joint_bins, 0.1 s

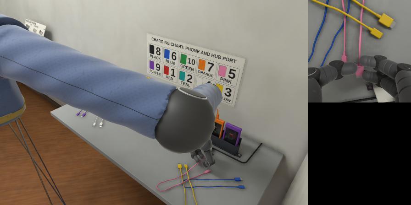R joints 65 67 -90 95 -65 -19 40, 686 -582 888, 10 -9 -99, 26 96 -6, 5, tips 0 -16 159, 15 8 161, -15 15 160. Torso joints 913. Base. Camera 39 -950 1661, 58 61 -54, 73 -69 1

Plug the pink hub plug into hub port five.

125 134 131 144 134 123 136 0 128 128 128 128 128 128 128 128 128 128 128 128 128
